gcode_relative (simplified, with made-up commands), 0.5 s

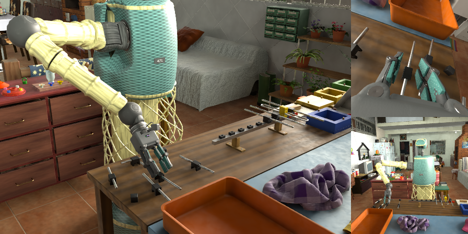R 809 -324 50, 75 13 -65, 17 -99 0, 42. Base. Camera 1850 -865 706, -80 47 -37, 50 87 0

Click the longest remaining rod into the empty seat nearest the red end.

G91 G1 X0.4 Y-0.7 Z-6.4
